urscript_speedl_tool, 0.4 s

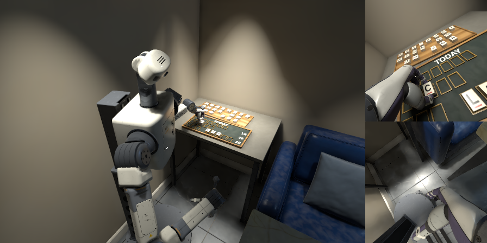R 75 949 653, -65 62 44, 72 69 8, 96, tips 15 -12 123, 21 106 124, 4 106 125, -13 107 122, -28 104 102. L 133 866 1333, 18 98 -9, -54 2 -84, 18, tips 15 -24 124, 15 -70 125, 7 -45 63, -10 -43 56, -22 -42 50. Base. Camera 1672, -1 54 84, 100 2 0

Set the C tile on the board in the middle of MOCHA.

speedl(in_tool([0.000, 0.000, 0.000, 0.00, 0.00, 0.00]), a=5) # right
rq_move(0) # right
set_thumb([0.000, 0.000, 0.000]) # right
set_index([0.000, 0.000, 0.000]) # right
set_middle([0.000, 0.000, 0.000]) # right
set_ring([0.000, 0.000, 0.000]) # right
set_little([0.000, 0.000, 0.000]) # right
speedl(in_tool([0.000, -0.001, 0.002, 0.00, 0.02, 0.01]), a=5) # left
rq_move(248) # left
set_thumb([0.000, 0.000, 0.000]) # left
set_index([0.000, 0.000, 0.000]) # left
set_middle([0.000, 0.000, 0.000]) # left
set_ring([0.000, 0.000, 0.000]) # left
set_little([0.000, 0.000, 0.000]) # left
set_base([0.000, 0.000, 0.000])
